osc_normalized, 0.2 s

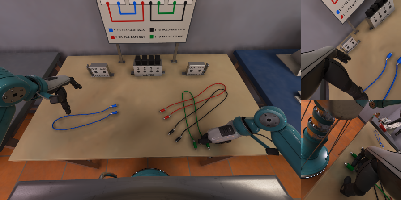R 271 -250 1, -1 0 -100, -2 100 0, 20, tips 17 22 106, 17 72 107, 6 44 74. L 420 294 131, 0 0 -100, -100 0 0, 96, tips 15 12 123, 21 -106 124, 4 -106 125. Base. Head -1 56. Camera 143 -2 521, 56 -1 -83, -2 -100 0

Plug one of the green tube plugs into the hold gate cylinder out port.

[0.000, 0.024, -0.011, 0.000, 0.000, 0.000, 0.57, 0.000, 0.000, 0.000, 0.000, 0.000, 0.000, 0.000, 0.000, 0.000, 0.000, 0.000, 0.000, 0.000, 0.000, 0.000, -1.00, 0.000, 0.000, 0.000, 0.000, 0.000, 0.000, 0.000, 0.000, 0.000, 0.000, 0.000, 0.000, 0.000, 0.000]
